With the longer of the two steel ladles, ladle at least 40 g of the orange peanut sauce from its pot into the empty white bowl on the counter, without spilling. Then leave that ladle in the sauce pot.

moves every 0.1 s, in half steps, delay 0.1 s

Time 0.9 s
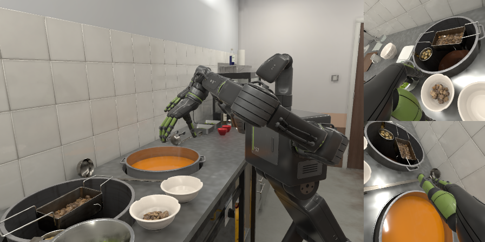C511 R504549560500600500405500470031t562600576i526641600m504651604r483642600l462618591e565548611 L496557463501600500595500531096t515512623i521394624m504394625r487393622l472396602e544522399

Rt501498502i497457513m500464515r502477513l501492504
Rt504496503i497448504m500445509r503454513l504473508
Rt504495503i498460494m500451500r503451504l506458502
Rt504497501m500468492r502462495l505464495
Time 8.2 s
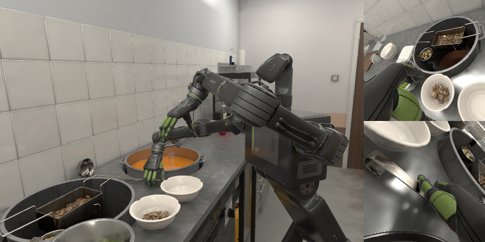C511 R465628527501600504468504405000t564595580i523580605m504584610r486579606l476538555e529580595 L496557463501600500595499531096t515512623i521394624m504394625r487393622l472396602e544522399

L509498482e513490486
Ri500488492r500501501 L515498468e526482473
Ri500490491 L517496455e529490460
Rm500497499r500505503l500500501 L522498443e529504451
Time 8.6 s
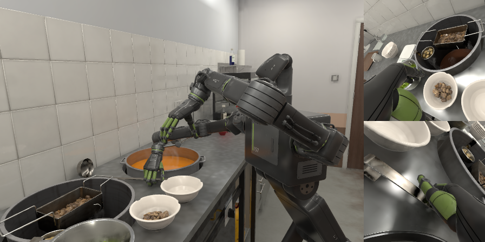C511 R465628528501600504468504405000t564595580i523566596m504584610r487574604l471544557e529580595 L498557457500600500595500531096t515512623i521394624m504394625r487393622l472396602e549519392

Rt499501500i500498498m500493496r500495497l500500501 L525498435e532510445
Rt498501499i500498498m500493496r501494496 L525498431
R504498500t496502499i500497497m500493497r500494497 L525498431
Rm500493496r500495497 L526500433
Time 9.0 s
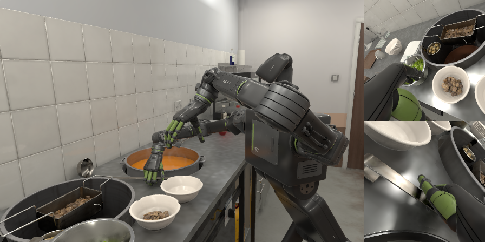C511 R466629528502600505468505405000t562597579i522561591m504577606r487569601l471544558e529580595 L502557442500600500595500531096t515512623i521394624m504394625r487393622l472396602e557522380

Rt495502499i500497496m500493496r500494496 L526498433
Rt495502499i500497496m500494496r501495496 L526498433
Rt495502499m500496498l500500499 L525498431
Ri500498497m500496498r500497498 L525498431e552518457
